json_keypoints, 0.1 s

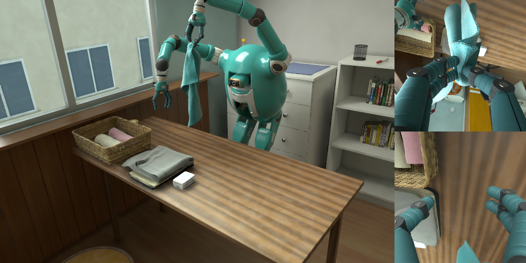R 621 -202 967, 17 1 -99, -98 -8 -17, 77, tips 0 -47 145, 12 46 147, -12 46 147. L 540 0 1321, 38 0 -93, -17 98 -7, 2, tips 0 10 146, 12 -9 147, -12 -9 147. Base. Camera 1740 1143 1557, -66 -64 -40, -67 74 -6
{"right": {"points": [601.1, -203.3, 1085.3, 668.5, -198.3, 975.0, 573.6, -206.3, 958.9], "thumb": [0.0, -47.5, 145.4], "index": [11.5, 46.1, 146.6], "middle": [-11.5, 46.4, 146.5]}, "left": {"points": [494.7, -0.4, 1432.3, 538.1, 10.5, 1320.5, 541.9, -10.9, 1322.0], "thumb": [0.0, 10.1, 145.9], "index": [11.5, -9.0, 147.2], "middle": [-11.5, -8.6, 147.1]}, "base": [0.0, 0.0, 0.000]}

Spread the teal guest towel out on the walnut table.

{"right": {"points": [601.3, -203.2, 1085.1, 668.9, -198.2, 974.8, 573.6, -206.2, 958.7], "thumb": [0.0, -47.4, 145.4], "index": [11.5, 46.5, 146.6], "middle": [-11.5, 46.5, 146.4]}, "left": {"points": [494.6, -0.5, 1432.5, 538.2, 9.6, 1320.7, 541.7, -10.0, 1322.1], "thumb": [0.0, -4.4, 139.6], "index": [11.5, 2.7, 142.5], "middle": [-11.5, 2.7, 142.3]}, "base": [0.1, 0.0, 0.000]}
